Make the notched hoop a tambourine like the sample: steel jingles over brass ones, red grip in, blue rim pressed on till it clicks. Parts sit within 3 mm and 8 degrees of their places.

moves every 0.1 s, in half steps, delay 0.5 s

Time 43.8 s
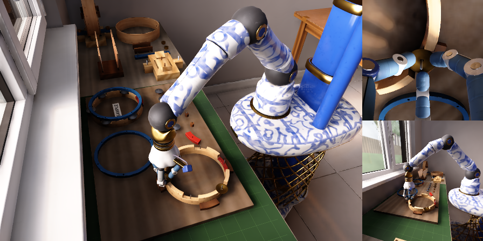C542 R489676379500600500405500468023t500480645i517510645m483510645e544570421

R512482596m499500500
R513494606
R512500610
R512500612
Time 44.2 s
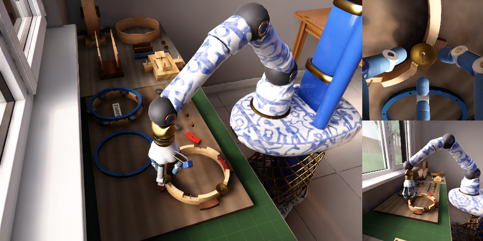C542 R489671380500600500405500468045t500469646i526515646m474515646e545568423

R514498610
R514498610
R512500610
R512500610
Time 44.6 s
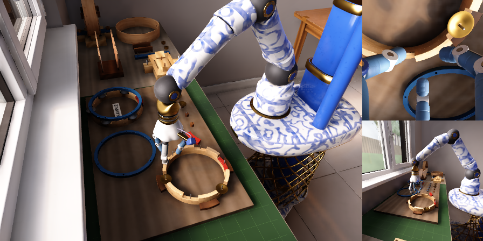C542 R492667399500600499405499468047t500469646i527516646m473516646e550559434

R514500610
R514500610
R512500610
R512500610
